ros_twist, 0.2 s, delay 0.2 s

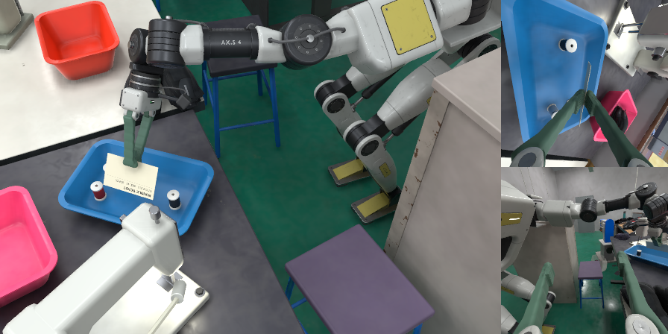R 537 -157 228, -17 98 -7, 98 18 9, 124. L 896 261 123, 43 45 -79, 54 57 62, 0. Camera 932 1087 1023, -23 -60 -77, -92 38 -2

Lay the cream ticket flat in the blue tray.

right_twist: {linear: {x: -0.004, y: 0.000, z: 0.000}, angular: {x: 0.00, y: 0.00, z: 0.00}}
right_gripper: {position: 0.124}
left_twist: {linear: {x: 0.000, y: -0.001, z: -0.024}, angular: {x: 0.00, y: 0.00, z: 0.00}}
left_gripper: {position: 0.000}
